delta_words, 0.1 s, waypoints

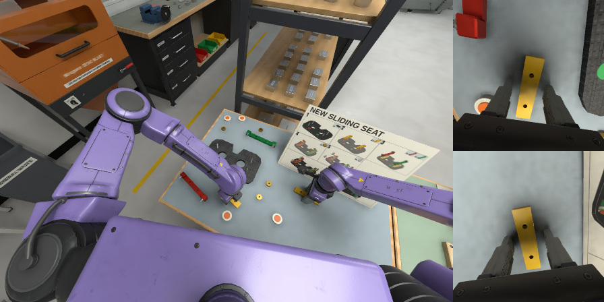R 355 664 186, 0 100 0, 55 0 84, 52. L 15 664 179, 0 100 0, 70 0 71, 51. Base. Head 9 58. Camera 678, 0 85 53, 100 0 0

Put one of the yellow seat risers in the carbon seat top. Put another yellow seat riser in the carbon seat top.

R right 0 close 34 L away 1 tipaway 0 close 33 B500500501 E499499
